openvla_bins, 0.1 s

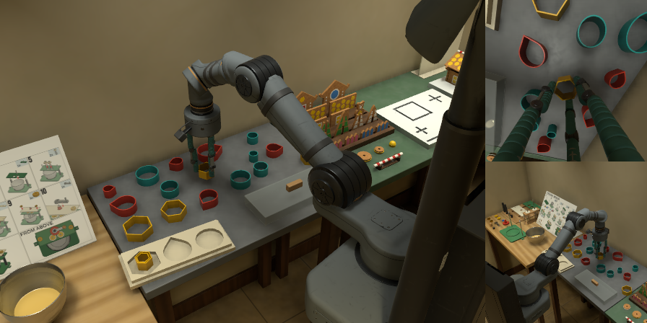R -108 16 1450, 1 80 60, -100 4 -3, 45. Base. Camera 944, -2 -79 -61

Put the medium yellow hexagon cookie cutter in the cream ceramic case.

123 132 115 128 125 125 84 128 128 128
